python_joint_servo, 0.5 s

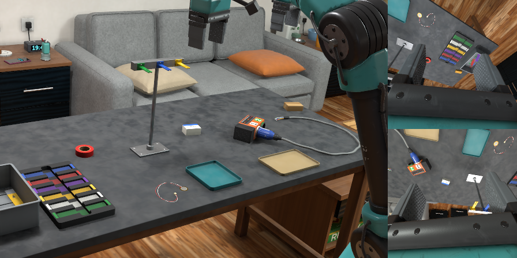R joints -23 14 81 -18 92 24, 532 -233 513, 0 0 -100, 0 100 0, 94. L joints -26 16 77 -18 96 25, 536 205 534, 0 0 -100, 1 100 0, 76. Camera -107 1308 862, 46 -79 -40, -83 -54 11
right.servo_j([-0.405, 0.246, 1.422, -0.321, 1.614, 0.414])
right.gripper.move(0.094)
left.servo_j([-0.459, 0.282, 1.343, -0.313, 1.671, 0.437])
left.gripper.move(0.076)

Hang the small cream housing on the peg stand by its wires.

left.servo_j([-0.445, 0.373, 1.472, -0.320, 1.442, 0.391])
left.gripper.move(0.016)
